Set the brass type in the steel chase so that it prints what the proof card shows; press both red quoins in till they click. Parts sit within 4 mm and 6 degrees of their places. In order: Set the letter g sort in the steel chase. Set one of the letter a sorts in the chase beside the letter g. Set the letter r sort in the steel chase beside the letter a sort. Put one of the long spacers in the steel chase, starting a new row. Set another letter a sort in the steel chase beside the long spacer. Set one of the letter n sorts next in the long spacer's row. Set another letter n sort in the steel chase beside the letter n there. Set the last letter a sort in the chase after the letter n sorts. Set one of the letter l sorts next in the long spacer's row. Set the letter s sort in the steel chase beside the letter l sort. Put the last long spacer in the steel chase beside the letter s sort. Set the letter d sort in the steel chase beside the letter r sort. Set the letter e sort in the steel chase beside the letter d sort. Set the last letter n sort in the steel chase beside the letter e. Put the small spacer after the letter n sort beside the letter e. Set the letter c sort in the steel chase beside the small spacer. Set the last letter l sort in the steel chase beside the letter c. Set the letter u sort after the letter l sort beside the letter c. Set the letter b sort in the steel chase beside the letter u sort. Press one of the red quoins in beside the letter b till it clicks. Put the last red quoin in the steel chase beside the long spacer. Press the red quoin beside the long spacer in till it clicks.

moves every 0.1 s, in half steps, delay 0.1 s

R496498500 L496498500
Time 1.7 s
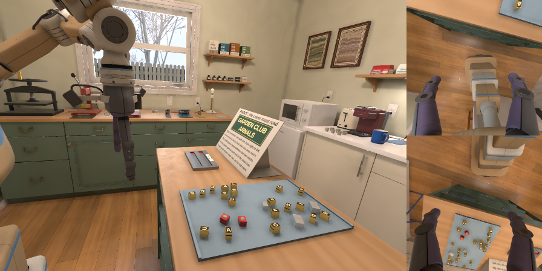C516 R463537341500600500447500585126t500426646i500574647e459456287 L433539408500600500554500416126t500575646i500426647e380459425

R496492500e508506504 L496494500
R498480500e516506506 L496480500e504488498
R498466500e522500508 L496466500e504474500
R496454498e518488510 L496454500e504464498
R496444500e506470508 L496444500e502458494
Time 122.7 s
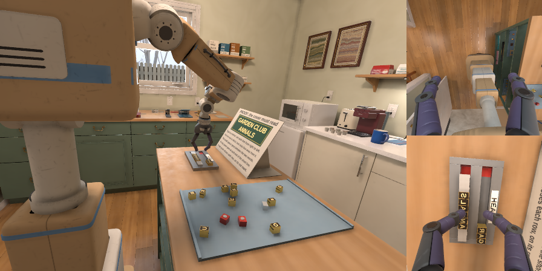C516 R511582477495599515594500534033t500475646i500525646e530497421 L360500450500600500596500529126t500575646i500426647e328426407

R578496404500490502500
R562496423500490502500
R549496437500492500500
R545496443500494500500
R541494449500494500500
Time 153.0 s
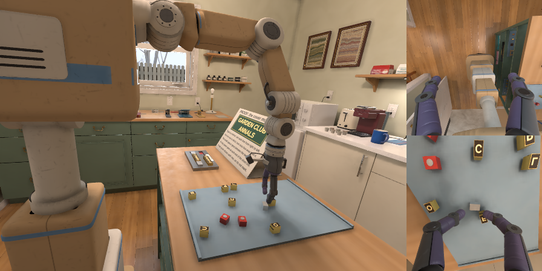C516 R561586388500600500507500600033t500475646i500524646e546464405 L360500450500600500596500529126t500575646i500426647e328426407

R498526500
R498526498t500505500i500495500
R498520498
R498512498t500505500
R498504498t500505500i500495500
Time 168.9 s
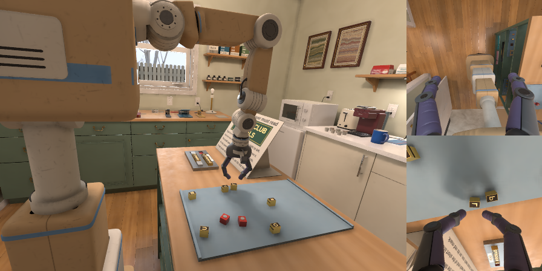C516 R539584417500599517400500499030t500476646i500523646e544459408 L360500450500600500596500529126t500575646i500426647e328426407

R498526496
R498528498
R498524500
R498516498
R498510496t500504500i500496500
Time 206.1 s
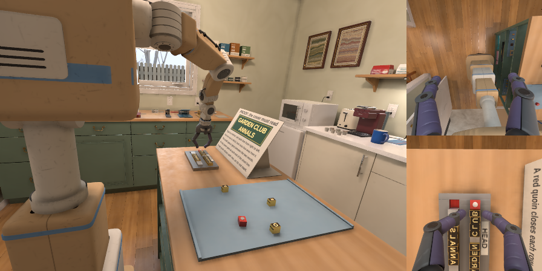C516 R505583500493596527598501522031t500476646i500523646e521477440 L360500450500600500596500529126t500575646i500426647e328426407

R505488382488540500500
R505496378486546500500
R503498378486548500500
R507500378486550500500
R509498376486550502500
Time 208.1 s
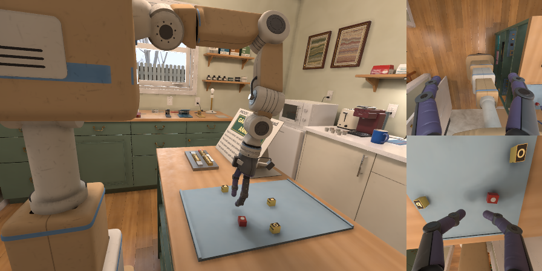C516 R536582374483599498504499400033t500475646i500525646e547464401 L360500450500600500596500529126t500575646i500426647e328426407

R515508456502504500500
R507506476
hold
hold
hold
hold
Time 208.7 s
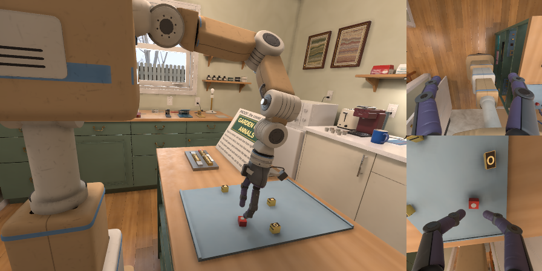C516 R538584368483599499502500400033t500475646i500525646e546472402 L360500450500600500596500529126t500575646i500426647e328426407

hold
R498498500
hold
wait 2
R500512498
R500526498e496528500
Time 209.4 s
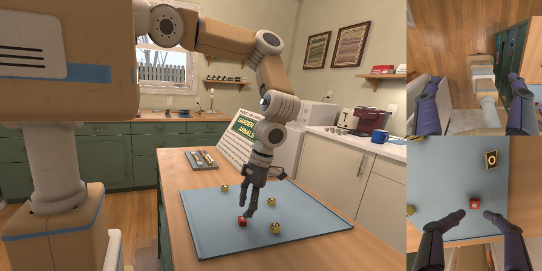C516 R538586368483599500503500400033t500475646i500525646e546473402 L360500450500600500596500529126t500575646i500426647e328426407

R498530496e496532496
R498526496t500504500i500496500e498524492
R498520498e498516494
R498512496t500504500i500496500e498510498
R500504498t500504500i500496500e500504496
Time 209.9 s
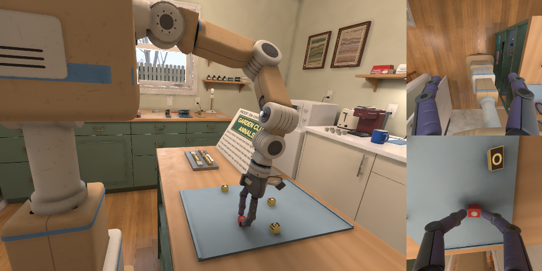C516 R538592368483599499502500400025t500479646i500521646e545479401 L360500450500600500596500529126t500575646i500426647e328426407

R500500498t500504500i500496500
Rt500503499i500495499
Rt500512495i500481493
Rt500520490i500470485
Rt500520491i500470485
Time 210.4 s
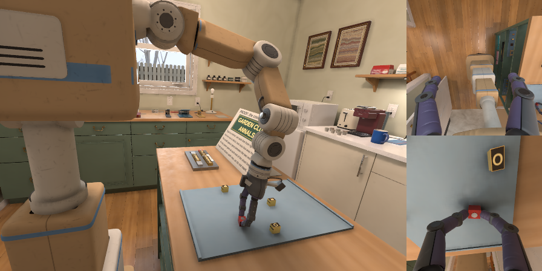C516 R538592368483599500502500400018t500483645i500517646e545479401 L360500450500600500596500529126t500575646i500426647e328426407

R498494498t500519492i500472487
R498474498i500473487
R496454502500502500500t500518493
R481444530500506500500t500517493i500474488
R463444563500510500500
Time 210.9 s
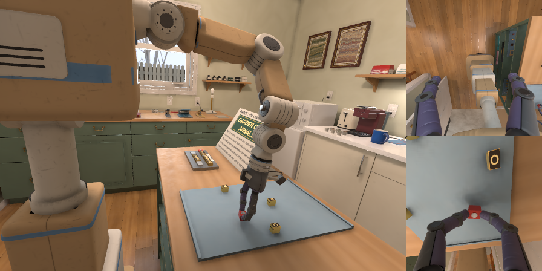C516 R537585371484599500500500400018t500483645i500517646e546470402 L360500450500600500596500529126t500575646i500426647e328426407

R448462587500520502500t500516493i500476489
R440486601500528502500t500516494
R440496609500534500500t500515494i500477490
R440496609500536500500
R442496607500536500500i500478491
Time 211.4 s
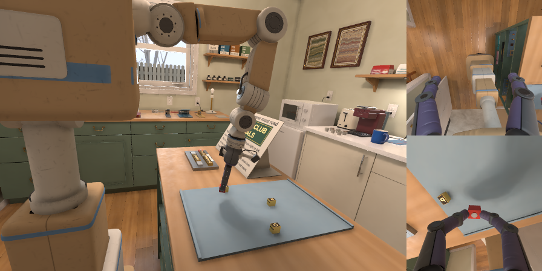C516 R521580399484599504474500403018t500483645i500517646e546457403 L360500450500600500596500529126t500575646i500426647e328426407

R442496607500538500500
R444496609500538500500t500514494i500479491
R448498611500538500500
R454498615500538500500t500514495
R459496617500538500500i500480492
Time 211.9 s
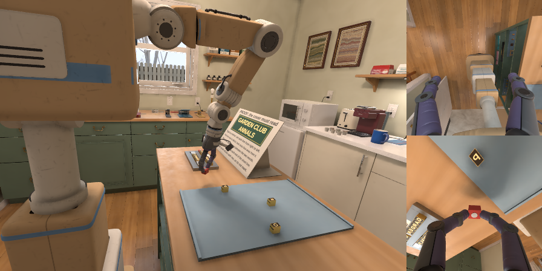C516 R507580431486599510442500419018t500483645i500518646e545465408 L360500450500600500596500529126t500575646i500426647e328426407

R462496615500536500500
R465496617500538498500
R468496615498538498500t500513495i500481492
R471496619500538500500t500512495
R475496619500536500500i500482493
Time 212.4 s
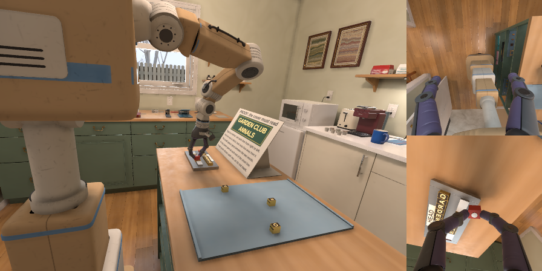C516 R498580464490599513417499444018t500483646i500518646e537481421 L360500450500600500596500529126t500575646i500426647e328426407

R477496621500536498500t500511495i500483493
R479498620500534498500
R479498618500530498500
R480502606502520498500t500513495i500481492
R484508592502510498500t500514494i500479491
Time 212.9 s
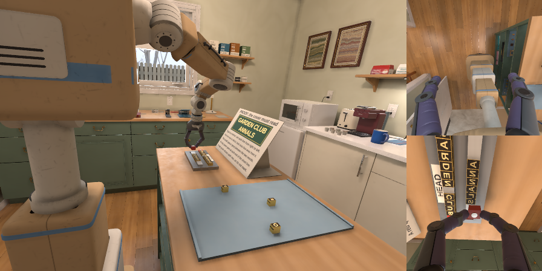C516 R492581500493599514404497471018t500483645i500518646e515491440 L360500450500600500596500529126t500575646i500426647e328426407

R491518560502504496500
R497530526
R502526504
hold
hold
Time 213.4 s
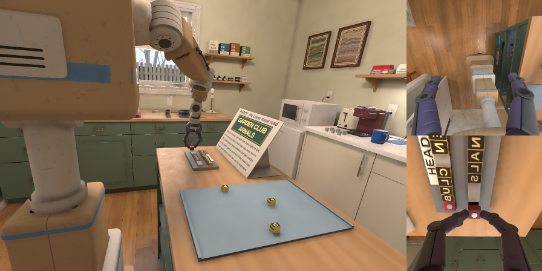C516 R491587506495599514404499472018t500483645i500518646e501493447 L360500450500600500596500529126t500575646i500426647e328426407

hold
hold
hold
hold
R498494492
hold
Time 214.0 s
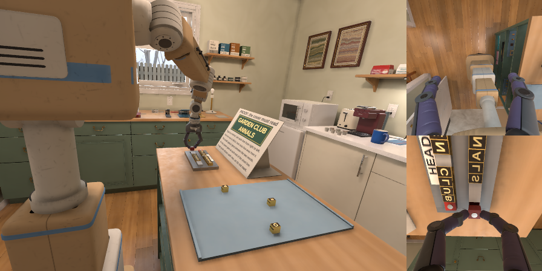C516 R491587506495599515404499472018t500483645i500518646e501493447 L360500450500600500596500529126t500575646i500426647e328426407

hold
hold
R500498492
R500500492
R500502494
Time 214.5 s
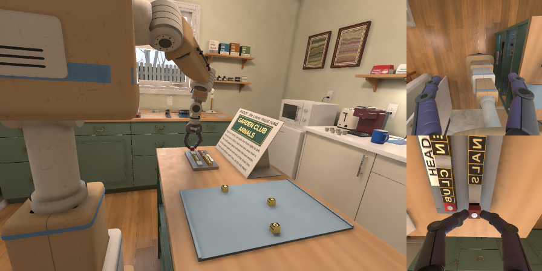C516 R491587505495599515404499472018t500483645i500518646e502493447 L360500450500600500596500529126t500575646i500426647e328426407

R498504494500498500500
R498506494
R500508494
R498506494
R498506494
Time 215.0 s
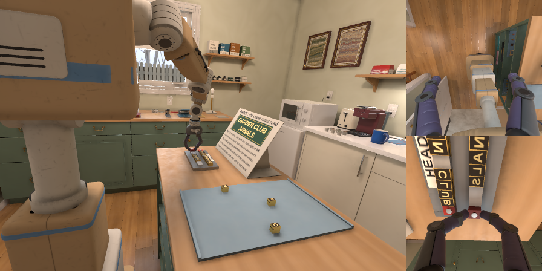C516 R491590505495599514404499471018t500483645i500518646e499494447 L360500450500600500596500529126t500575646i500426647e328426407

R500504494
R498502494
hold
Ri500478490
hold
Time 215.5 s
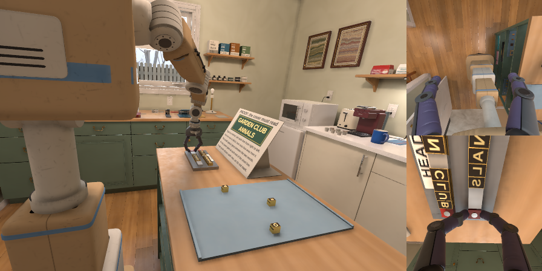C516 R491592505495599514404499471018t500483645i500518646e497495448 L360500450500600500596500529126t500575646i500426647e328426407

hold
Rt500515494
Ri500477490
hold
R498494492
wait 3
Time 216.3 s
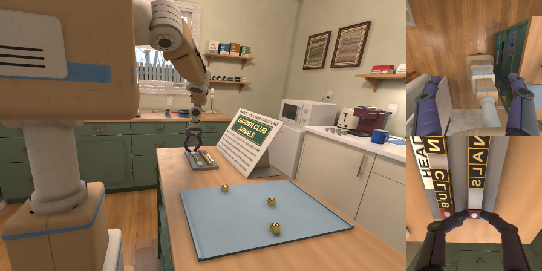C516 R491592505495599515404499471018t500483645i500517646e497495448 L360500450500600500596500529126t500575646i500426647e328426407

Rt500507498i500488496
R498496494t500501500i500499500
R498494494t500498500i500502500
Rt500498500i500502500
hold
R498494492t500505499i500492498
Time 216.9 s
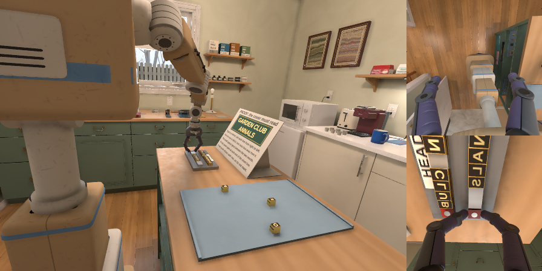C516 R491592505495599514404499471023t500480646i500520646e497495448 L360500450500600500596500529126t500575646i500426647e328426407

Rt500518493i500473489
Rt500529485i500459476
R498494494t500532482i500457471
Rt500531483i500458473
Rt500529485i500459475
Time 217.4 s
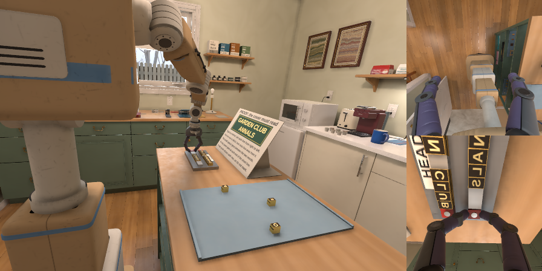C516 R491592505495599514404499471017t500483645i500517645e497495448 L360500450500600500596500529126t500575646i500426647e328426407

Rt500528485i500460475
R498496494i500461476
R498500494t500527486i500461477
R498502492i500462477
R498504492
R498506492
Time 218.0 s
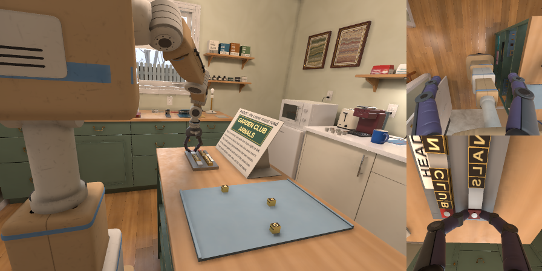C516 R491592506495599515404499471017t500483645i500517645e495495448 L360500450500600500596500529126t500575646i500426647e328426407

R498508492
Ri500460476
Rt500525488i500463479
R498502492t500519492i500470486
R498494492500500502500t500516494i500474489
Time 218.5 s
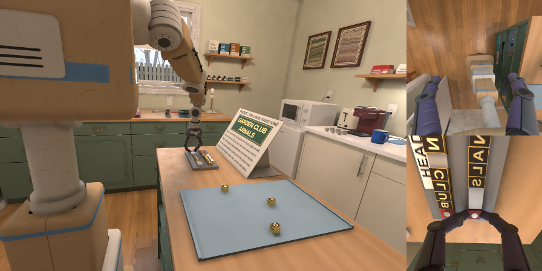C516 R491592506495599515404499471017t500484645i500517645e494495449 L360500450500600500596500529126t500575646i500426647e328426407

R498490492i500475489
R498488492500500500500
Rt500516493i500477490
Rt500515494i500478491
Ri500479491
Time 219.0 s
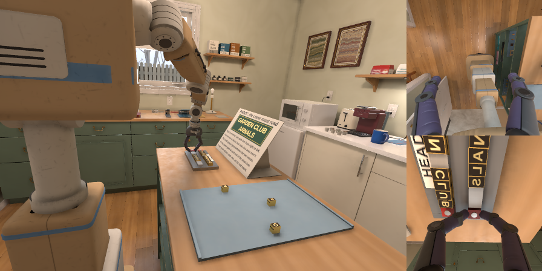C516 R491591506494599514404499471018t500483645i500517646e497495448 L360500450500600500596500529126t500575646i500426647e327426407

Rt500514494
Rt500514495i500480492
R498490492i500481492
R498486492t500513495
R500486492
